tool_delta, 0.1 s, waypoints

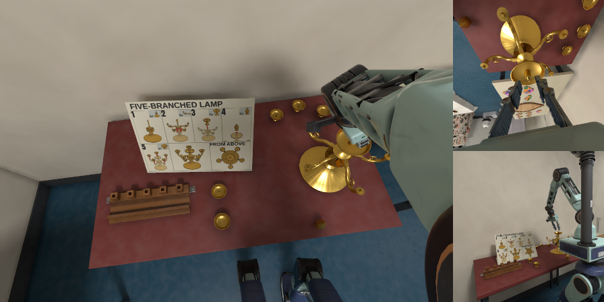R 333 525 289, 50 85 18, -33 0 94, 36. Base. Camera 814, -4 90 43, 100 4 0

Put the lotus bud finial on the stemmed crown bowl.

R527469483479524456500 B500500500
